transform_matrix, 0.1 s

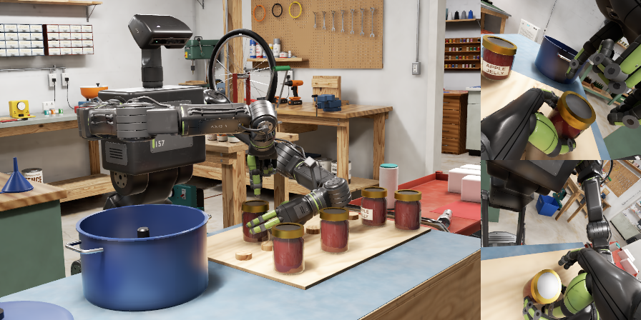R 451 -14 1030, 0 0 -100, -69 73 0, 77, tips 14 1 125, 24 93 126, 6 93 126, -10 41 66, -21 39 60. L 455 -13 937, -85 -31 -43, -34 94 0, 65, tips 16 -8 125, 24 -88 125, 6 -88 125, -10 -43 56, -22 -42 51. Base. Camera 1516 -1179 1383, -68 71 -17, 72 69 -3
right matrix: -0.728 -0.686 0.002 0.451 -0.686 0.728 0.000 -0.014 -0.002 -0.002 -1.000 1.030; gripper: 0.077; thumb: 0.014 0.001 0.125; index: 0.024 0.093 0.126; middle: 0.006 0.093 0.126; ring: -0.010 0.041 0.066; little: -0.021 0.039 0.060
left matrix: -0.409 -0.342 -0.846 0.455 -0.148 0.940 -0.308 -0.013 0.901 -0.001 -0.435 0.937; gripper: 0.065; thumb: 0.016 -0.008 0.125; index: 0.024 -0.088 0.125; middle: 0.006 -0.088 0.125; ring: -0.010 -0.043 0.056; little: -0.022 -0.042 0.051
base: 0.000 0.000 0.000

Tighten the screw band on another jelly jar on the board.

right matrix: -0.728 -0.686 0.003 0.450 -0.686 0.728 0.000 -0.014 -0.002 -0.002 -1.000 1.028; gripper: 0.078; thumb: 0.015 -0.001 0.125; index: 0.024 0.095 0.126; middle: 0.006 0.095 0.126
left matrix: -0.409 -0.342 -0.846 0.455 -0.150 0.940 -0.307 -0.014 0.900 0.002 -0.436 0.937; gripper: 0.050; thumb: 0.019 -0.051 0.114; index: 0.022 -0.065 0.123; middle: 0.006 -0.068 0.121; ring: -0.011 -0.043 0.056; little: -0.022 -0.042 0.050
base: 0.000 0.000 -0.001
